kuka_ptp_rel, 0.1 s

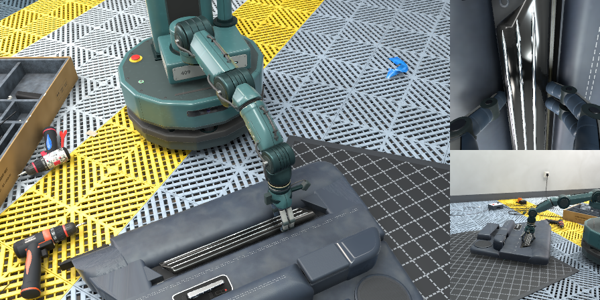R joints 3 -17 93 29 0 52 6, 652 105 71, 10 2 -100, 99 13 10, 41, tips 0 -27 122, 10 29 123, -10 29 123. Torso joints 21. Camera 1349 -188 1049, -72 15 -68, 26 96 -6

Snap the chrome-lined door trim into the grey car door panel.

PTP_REL {A1 0.08, A2 -0.10, A3 -0.05, A4 0.05, A5 0.00, A6 0.01, A7 0.03}
GRIP(39.9)
SET_thumb({thumb_x 0.0, thumb_y -2.1, thumb_z 0.2})
SET_index({index_x 0.0, index_y 1.3, index_z 0.3})
SET_middle({middle_x 0.0, middle_y 1.6, middle_z 0.4})
